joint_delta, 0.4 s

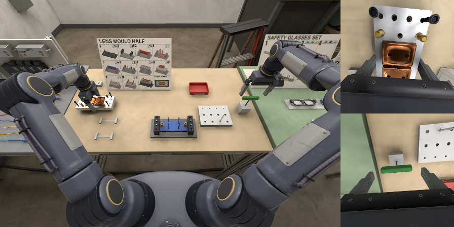R joints 31 32 23 70 -32 78 -6, 520 -415 152, 0 0 -100, -1 100 0, 110. L joints 23 46 1 64 -22 64 -103, 559 435 30, 0 0 -100, 100 1 0, 90. Torso joints 513. Base. Head 0 55. Camera 47 1 656, 57 0 -82, 0 -100 0

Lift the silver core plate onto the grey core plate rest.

R500500500500500499500500 L500501500502500496501480 B500500500
